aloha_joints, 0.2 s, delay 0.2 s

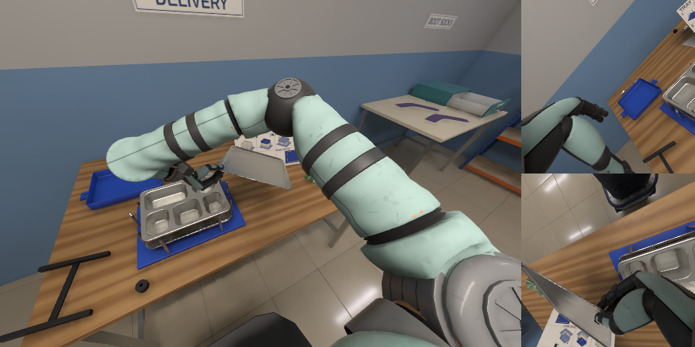R joints 112 26 -98 86 138 -138 20, 493 -116 288, 34 -93 -12, -4 11 -99, 0, tips 12 31 104, 19 42 104, 3 45 104. L joints 0 141 21 101 142 -64 46, 467 313 468, 0 0 -100, -100 0 0, 81, tips 13 10 103, 18 -89 104, 3 -90 105. Torso joints 260. Base. Head -27 37. Camera 127 -38 613, 64 -36 -68, -45 -89 5
[-0.003, 2.469, 0.360, 1.763, 2.485, -1.110, 0.801, 1.00, 0.013, 0.010, 0.103, 0.018, -0.089, 0.104, 0.003, -0.090, 0.105, 1.959, 0.453, -1.715, 1.499, 2.413, -2.414, 0.343, 0.00, 0.012, 0.031, 0.104, 0.019, 0.042, 0.104, 0.003, 0.045, 0.104, 0.260, 0.000, 0.000, 0.000, -0.471, 0.647]

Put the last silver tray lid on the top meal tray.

[-0.002, 2.470, 0.360, 1.763, 2.485, -1.110, 0.801, 1.00, 0.013, 0.010, 0.103, 0.018, -0.089, 0.104, 0.003, -0.090, 0.105, 1.899, 0.531, -1.624, 1.695, 2.223, -2.413, 0.229, 0.00, 0.017, 0.064, 0.084, 0.016, 0.028, 0.096, 0.004, 0.038, 0.101, 0.260, 0.000, 0.000, 0.000, -0.471, 0.647]
